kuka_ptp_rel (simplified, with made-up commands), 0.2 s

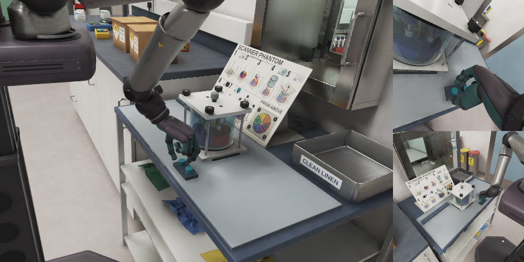R joints 40 86 25 127 16 -74 -25, 372 -63 826, 5 -2 -100, 84 -53 5, 29, tips 15 24 125, 24 69 126, 6 69 125, -10 40 66, -22 39 60. Torso joints 853. Base. Camera 48 -814 1317, 39 81 -44, 91 -41 6

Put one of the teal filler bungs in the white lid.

PTP_REL {A1 -0.26, A2 1.02, A3 -0.54, A4 -0.95, A5 -0.56, A6 -0.01, A7 0.35}
GRIP(29.0)
